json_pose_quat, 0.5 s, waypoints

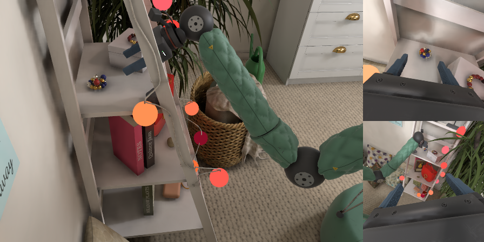R 585 -57 1007, 46 81 -37, 85 -29 44, 110. L 901 542 844, 63 59 -51, 70 -72 3, 78. Camera 357 1058 1261, 44 -63 -64, -80 -60 4
{"right": {"position": [0.585, -0.057, 1.007], "rotation": [0.156, -0.595, -0.575, -0.540], "gripper": 0.110}, "left": {"position": [0.901, 0.542, 0.844], "rotation": [0.174, -0.802, -0.333, -0.465], "gripper": 0.078}}

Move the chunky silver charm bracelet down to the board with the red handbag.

{"right": {"position": [0.584, -0.058, 1.007], "rotation": [0.155, -0.594, -0.575, -0.540]}, "left": {"position": [0.956, 0.577, 0.826], "rotation": [0.164, -0.831, -0.326, -0.419]}}
